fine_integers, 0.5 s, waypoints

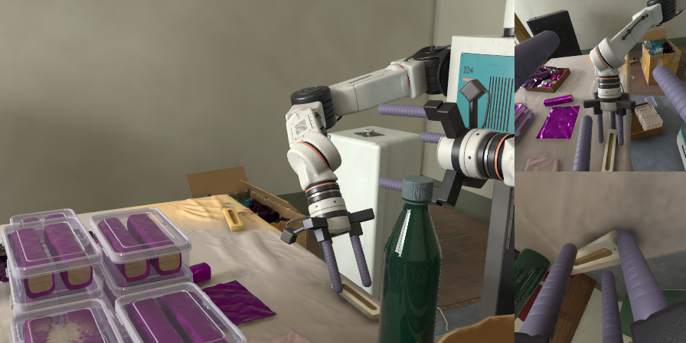R 635 197 761, 1 55 -84, -2 -84 -55, 52. L 602 273 1032, 19 -98 -7, -98 -19 3, 116. Camera 1183 973 1220, -41 -87 -26, -90 43 0
63459,19703,76080,-25630,340,-96,5171,60231,27304,103224,14155,-11349,12923,11600

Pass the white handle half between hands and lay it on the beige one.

63442,19703,75757,-25638,343,-89,3171,60272,27337,103215,14160,-11361,12926,11600
